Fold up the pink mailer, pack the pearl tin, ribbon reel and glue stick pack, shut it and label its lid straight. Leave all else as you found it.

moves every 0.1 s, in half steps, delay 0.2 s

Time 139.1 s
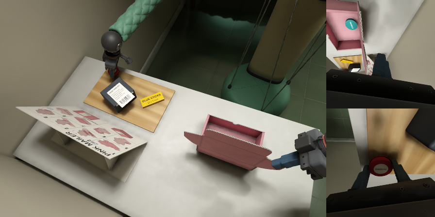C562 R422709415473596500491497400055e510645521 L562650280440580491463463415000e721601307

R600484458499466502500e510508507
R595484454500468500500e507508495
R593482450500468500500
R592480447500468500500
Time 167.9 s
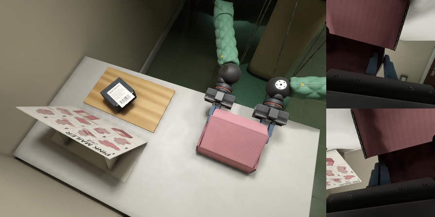C562 R528691330456527414589497454002e566678503 L576690311461526412592504460016e720651345

L576462511521506482484e571458470
L559448488528504481500e553450460
L528436481529502484500e521452457
L500428479531502485500e493456453
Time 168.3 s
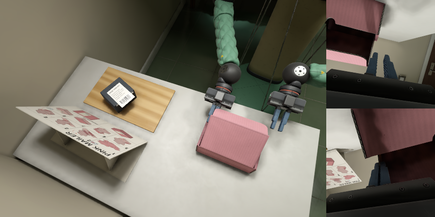C562 R529691330456527414589497454002e566678503 L589682317461542418590501457004e733644340

L477426479533502486500e471462453
L454438480533504486500
L432450479533506488500
L417474485532506492500
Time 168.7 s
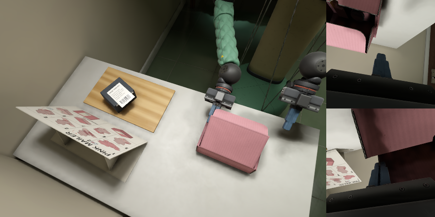C562 R529691330456527414589497454002e566678502 L585668311465564432590502456000e728636330

R501498503 L406492488529506493500e401494481
L404512493526504494500e397498490
L405524499523504494500e401504499
L410530502521504495500e403508507
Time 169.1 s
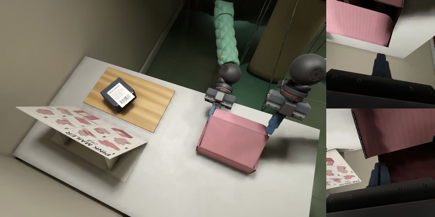C562 R529691329456527414589497454002e566678502 L565667308467580450588507453000e708634326

L418530504521504495500e408506510
L458532518527502492500e440506511
R501498503500500500514 L499534531529500488500e472508510
L513520523517500493500
